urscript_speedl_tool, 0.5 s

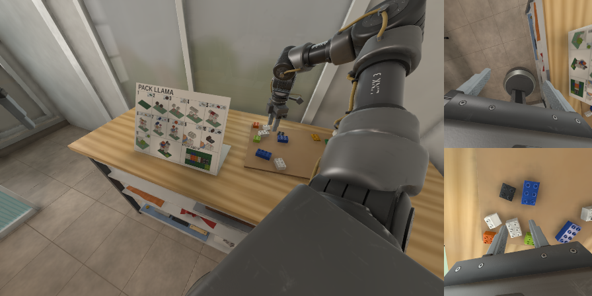R 243 411 599, 0 100 0, 13 0 -99, 45. L -484 186 243, 0 100 0, 78 0 63, 110. Base. Head -39 43. Camera 489, 0 68 73, 100 0 0

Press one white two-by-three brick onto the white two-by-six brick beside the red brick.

speedl(in_tool([-0.058, -0.026, 0.015, 0.00, 0.00, -0.09]), a=5) # right
rq_move(151) # right
speedl(in_tool([0.000, 0.000, 0.000, 0.00, 0.00, 0.00]), a=5) # left
rq_move(0) # left
set_base([0.000, 0.000, 0.000])
set_head([0.00, 0.00])
